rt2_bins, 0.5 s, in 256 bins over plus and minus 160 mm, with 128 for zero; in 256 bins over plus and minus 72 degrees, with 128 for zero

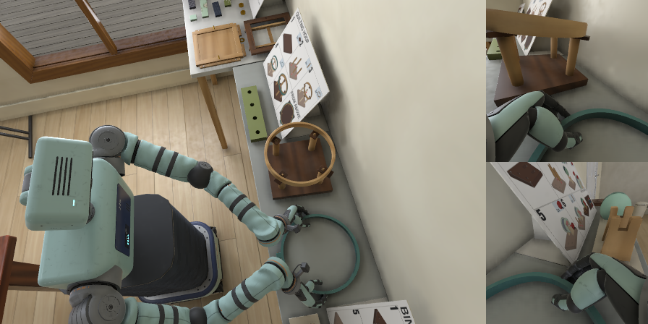R 659 -267 842, 72 19 -67, 6 -97 -22, 26, tips 13 21 105, 18 59 106, 3 60 105. L 670 -39 840, 69 -28 -67, -18 -96 22, 15, tips 13 -21 104, 13 -61 106, 5 -36 62. Base. Camera 513 -273 1874, -3 44 -90, 98 -15 -10

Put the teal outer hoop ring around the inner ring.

0 128 129 141 128 128 128 180 128 128 128 128 128 128 129 127 128 129 128 141 128 128 128 217 128 128 128 128 130 127 128 128 128 128 128 128
